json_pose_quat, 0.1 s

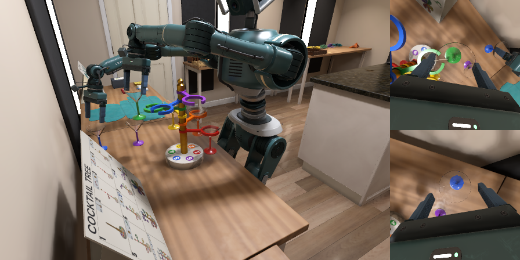R 667 -271 168, 23 13 -96, 50 -87 0, 100. L 497 -93 321, 22 13 -97, 50 -86 0, 85. Base. Camera 649 771 566, -38 -80 -46, -90 44 -2
{"right": {"position": [0.667, -0.271, 0.168], "rotation": [0.035, -0.958, -0.255, -0.128], "gripper": 0.100}, "left": {"position": [0.497, -0.093, 0.321], "rotation": [0.034, -0.957, -0.259, -0.124], "gripper": 0.085}, "base": [0.000, 0.000, 0.000]}

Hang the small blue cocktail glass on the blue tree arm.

{"right": {"position": [0.667, -0.272, 0.168], "rotation": [0.036, -0.958, -0.255, -0.129]}, "left": {"position": [0.496, -0.094, 0.321], "rotation": [0.035, -0.957, -0.259, -0.125], "gripper": 0.080}, "base": [0.006, 0.008, 0.000]}
